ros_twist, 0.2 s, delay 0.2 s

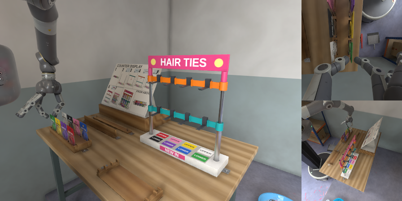R 609 367 100, -16 -2 -99, -87 47 13, 13, tips 0 -19 176, 30 124 157, 0 17 178, -30 122 159. Base. Camera -41 -343 375, 93 26 -25, 26 -96 -1

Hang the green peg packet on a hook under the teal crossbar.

twist: {linear: {x: 0.000, y: 0.000, z: 0.000}, angular: {x: 0.00, y: 0.00, z: 0.00}}
gripper: {position: 0.003}
thumb: {thumb_x: 0.000, thumb_y: 0.012, thumb_z: 0.000}
index: {index_x: 0.000, index_y: 0.000, index_z: 0.000}
middle: {middle_x: 0.000, middle_y: -0.011, middle_z: 0.002}
ring: {ring_x: 0.000, ring_y: -0.006, ring_z: 0.006}
cmd_vel: {linear: {x: 0.000, y: 0.000}, angular: {z: 0.00}}
